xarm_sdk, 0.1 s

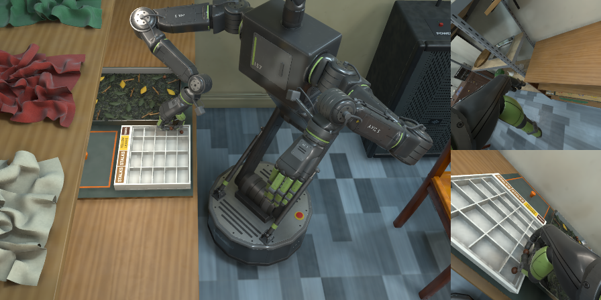R 376 -187 43, 2 -2 -100, 86 -51 3, 3, tips 18 33 106, 18 58 108, 7 43 68, -10 41 61, -21 40 55. L 463 376 384, 0 0 -100, -100 0 0, 96, tips 15 12 123, 21 -106 124, 4 -106 125, -13 -107 122, -28 -104 102. Base. Camera 1019 697 1231, -47 -44 -77, -72 69 5
right.set_servo_cartesian([375.9, -187.0, 43.1, 178.3, 0.4, 59.2])
right.set_gripper_position(24)
right.move_thumb(18.2, 33.1, 106.4)
right.move_index(18.4, 58.1, 108.1)
right.move_middle(6.6, 43.4, 68.5)
right.move_ring(-9.7, 41.1, 60.9)
right.move_little(-21.3, 40.1, 55.2)
left.set_servo_cartesian([463.0, 376.3, 384.0, 179.8, 0.0, -90.0])
left.set_gripper_position(850)
left.move_thumb(15.1, 12.0, 123.1)
left.move_index(21.1, -105.7, 124.2)
left.move_middle(4.0, -106.2, 125.3)
left.move_ring(-12.5, -106.9, 121.5)
left.move_little(-28.1, -104.4, 102.2)
base.move(0.0, 0.0, 0.0)

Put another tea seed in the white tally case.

right.set_servo_cartesian([374.2, -184.9, 37.3, 178.6, 0.3, 59.7])
right.set_gripper_position(3)
right.move_thumb(18.1, 34.1, 105.6)
right.move_index(19.2, 55.4, 107.2)
right.move_middle(6.6, 43.4, 69.2)
right.move_ring(-9.8, 41.1, 61.2)
right.move_little(-21.0, 40.1, 55.1)
left.set_servo_cartesian([462.7, 375.9, 384.2, 179.9, 0.1, -90.0])
base.move(0.0, 0.2, 0.0)
